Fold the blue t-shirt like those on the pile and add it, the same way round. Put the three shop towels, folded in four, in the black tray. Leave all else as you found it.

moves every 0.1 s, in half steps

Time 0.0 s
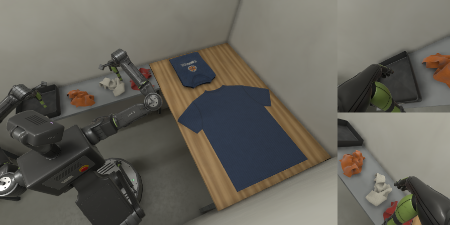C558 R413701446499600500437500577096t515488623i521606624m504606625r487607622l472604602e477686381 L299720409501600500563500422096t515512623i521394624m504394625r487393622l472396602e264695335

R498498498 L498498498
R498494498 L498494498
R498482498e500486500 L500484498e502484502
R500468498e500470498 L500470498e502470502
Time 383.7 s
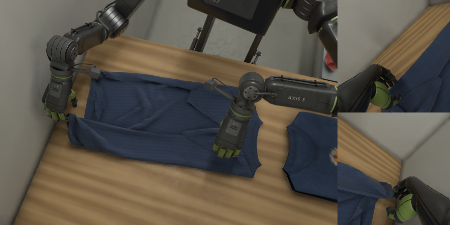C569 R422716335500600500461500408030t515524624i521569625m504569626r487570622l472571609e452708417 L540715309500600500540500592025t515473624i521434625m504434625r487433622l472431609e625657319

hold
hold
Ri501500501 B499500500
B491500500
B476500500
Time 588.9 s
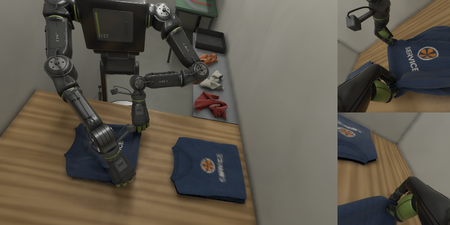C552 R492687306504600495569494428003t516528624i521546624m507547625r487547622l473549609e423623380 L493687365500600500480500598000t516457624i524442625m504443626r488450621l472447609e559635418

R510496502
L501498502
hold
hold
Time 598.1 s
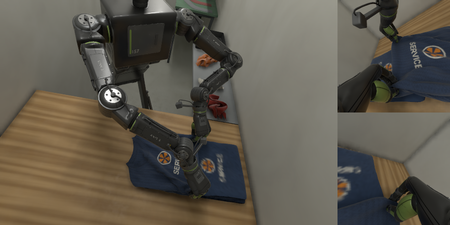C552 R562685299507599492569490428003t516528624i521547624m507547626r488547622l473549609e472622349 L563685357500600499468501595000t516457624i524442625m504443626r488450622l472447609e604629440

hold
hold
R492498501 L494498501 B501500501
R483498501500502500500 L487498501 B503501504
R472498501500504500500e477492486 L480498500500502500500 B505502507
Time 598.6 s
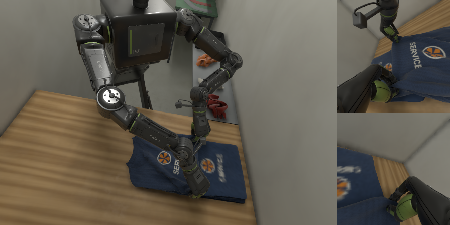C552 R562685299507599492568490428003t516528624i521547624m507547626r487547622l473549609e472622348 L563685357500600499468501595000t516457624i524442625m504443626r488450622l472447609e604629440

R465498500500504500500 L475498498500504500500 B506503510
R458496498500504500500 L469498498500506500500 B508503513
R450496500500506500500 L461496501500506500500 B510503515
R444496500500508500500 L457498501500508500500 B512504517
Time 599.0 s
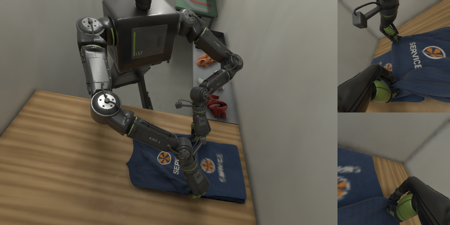C552 R561685299507599492568489428003t516528624i521547624m507547626r487547622l473549609e469621341 L562685357500600499468501595000t516457624i524442625m504443626r488450622l472447609e606631439

R436498499500508500500 L452498499500508500500e487502475 B513505519
R433498500500508500500 L452498499500508500500 B513505521
R429498502500508500500 L450498500500508500500 B514505522
R426498501500510500500 L444498502500510500500 B515505523
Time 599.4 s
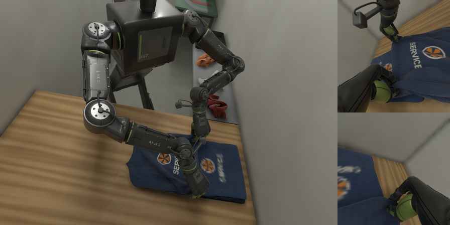C552 R561685299508599492568489428003t516528624i521547624m507547626r487547622l473549609e466620332 L562685357500600499468501595000t516457624i524442625m504443626r488450622l472447609e608632437

R426498499500510500500e434494489 L444498500500510500500 B515506523
R426498499501508502500e435492491 L445498499500508500500 B515506523
R428496500501508502500e440494493 L447498499500508500500 B515505523
R431498501500510500500e441494495 L450498500500508500500 B514505522
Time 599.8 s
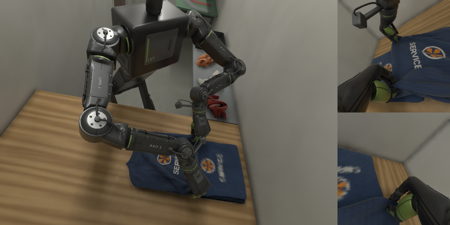C552 R561685299507599492569489428003t516528624i521547624m507547626r488547622l473549609e466619323 L562685357500600499468501595000t516457624i524442625m504443626r488450622l472447609e610634435

R433500500500508500500e446498497 L450500500500508500500 B513505520
R437498501500508500500 L453498502500508500500 B513505519
R446496501500506500500 L460498502500508500500 B512504518
R454498500501506502500 L465498500500506500500 B510504515
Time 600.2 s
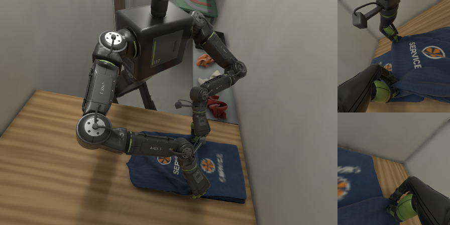C552 R561685299508599492569489428003t516528624i521547624m507547626r488547622l473549609e466619318 L562685357500600499468500595000t516457624i524442625m504443626r488450622l472447609e612636433

R461498501501506502500 L472498501500504500500 B508503512
R468496503500504500500 L477498503500504500500 B506502510
R477496503 L484498503 B504501508
R486498502500502500500 L488498503500502500500 B503501504
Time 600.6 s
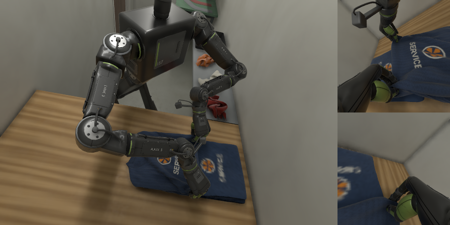C552 R561685299508599492569489428003t516528624i521547624m507547626r488547622l473549609e466618315 L562685357500600500468500595000t516457624i524442625m504443626r488450622l472447609e613637432

L494498502
hold
hold
hold
R507498501 L507498501
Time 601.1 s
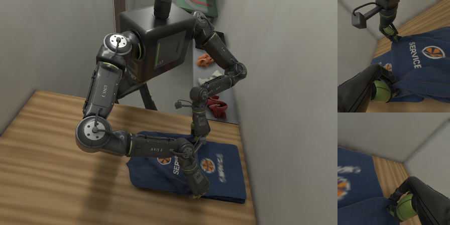C552 R561685299507599493568490428003t516528624i521547624m507547626r488547622l473549609e466619315 L562685357500600500468500595000t516457624i524442625m504443626r488450622l472447609e613637432

R515498500 L515498500500498500500
R522498501497500499500 L524498501
R529496501 L529498501500498500500
R532498499499500498500 L533498501500496500500
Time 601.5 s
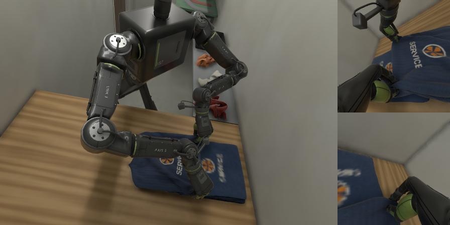C552 R565685298508599492568489428003t516528624i521547624m507547626r487547622l473549609e470619315 L567685356500600500467500594000t516457624i524442625m504443626r488450622l472447609e614636434

R534496499498500496500 L536498498500496500500
R534498499497500497500 L536498498500496500500i496519492
R537498500 L537500500500496500500
R537498500497500499500 L537500500500496500500t504469483
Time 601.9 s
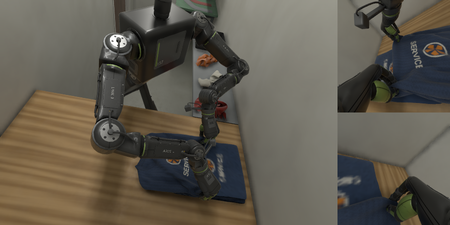C552 R573686298509599491568487428003t516528624i521547624m507547626r488547622l473549609e477621316 L574685356500600500464500593000t515457623i522442626m504444626r488450622l472447609e617635437

R537496500497500497500 L539498499500496500500
R535496500 L536496498
R534498499498500496500 L537498500500496500500
R536498498497500497500 L537498500
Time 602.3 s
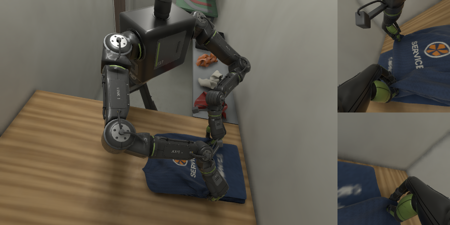C552 R581686297511599489568485428003t516529624i521547624m507547626r488547622l473549609e484622317 L582685355500600500462500593000t515457623i521442626m504444626r488450622l472447609e619634441

R534498499 L536498498499496498500e509490511
R534496499497500497500 L537498500499496498500e508488509
R536496498 L537500500500496500500e508490509
R537498500e541498511 L536500498500496500500
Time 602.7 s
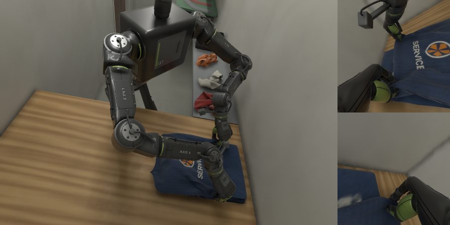C552 R589686296512598487568483429003t516529624i521547624m507547626r487547622l473549609e491623319 L590686354500600500460500592000t515457623i521442626m504444626r488450622l472447609e620632443

R537498500497500497500 L536498498500496500500
R534498499 L537496500500496500500
R532500499 L534498499500496500500
R530498498499500498500 L532498497
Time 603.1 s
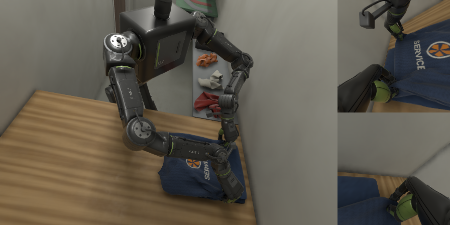C552 R596686296513598486568481429003t516529624i521547624m507547626r488547622l473549609e498623321 L597686353500600500457500591000t515457623i521442626m504444626r488450622l472447609e622631445

R527498497497502497500 L530498498500498500500
R522498500 L524498501500498500500
R516496502499500498500 L518498501
R507496501 L507498501499498498500
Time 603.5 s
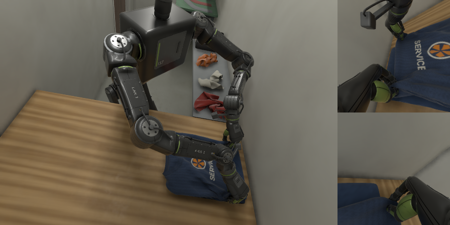C552 R602686295514598485567479429003t516529624i521547624m507547626r488547622l473549609e503624324 L604686353500600500456500590000t515457623i521442626m504444626r488450622l472447609e622630446

hold
R498498501
hold
hold
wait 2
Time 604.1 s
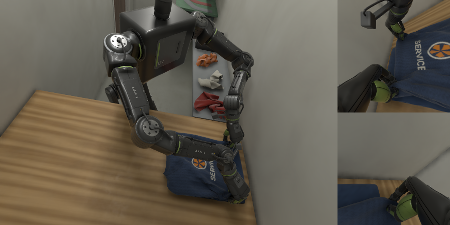C552 R602686295515598485567479429003t516529624i521547624m507547626r488547622l473549609e504624324 L604686353500600500455500590000t515457623i521442626m504444626r488450622l472447609e622630446

R504498500 L504496500
R510498502 L510496502500498500500
R514498503 L517498504
R519498503497500499500 L519500505500498500500
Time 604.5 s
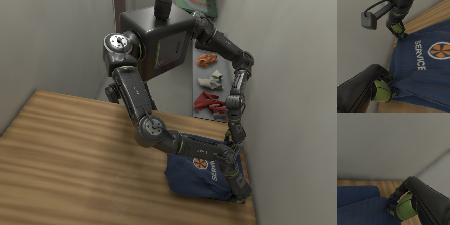C552 R605686295515598485567479429003t516529624i521547624m507547626r487547622l473549609e506624325 L607686353500600500455500589000t515457623i521442626m504444626r488450622l472447609e623630447

R520498502 L521500504501496502500
R520500502 L523500503
R520500502 L521502504500496500500
R519502503 L520502502
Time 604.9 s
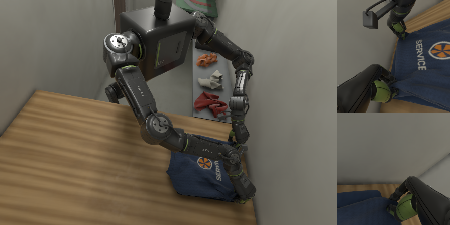C552 R610687295515598484567478429003t516529624i521547624m507547626r487547622l473549609e511625328 L611687353499600500452499588000t515457623i521442626m504444626r488450622l472447609e623629448

R517502504497500499500 L516502502500496500500
R516504502 L516502502500496500500
R514506503 L514508503
R512510503 L514510503500498500500
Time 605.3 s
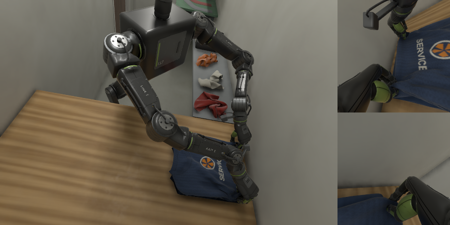C552 R614688296515597483567478429003t516529624i521547624m507547626r488547622l473549609e515626332 L615688353499600500451499587000t515457623i521442626m504444626r488450622l472447609e623630449

R510512502 L512512502
R508514503 L510514502499498498500
R503512503 L505514502499498498500
R503510503 L503510503500498500500e498500496
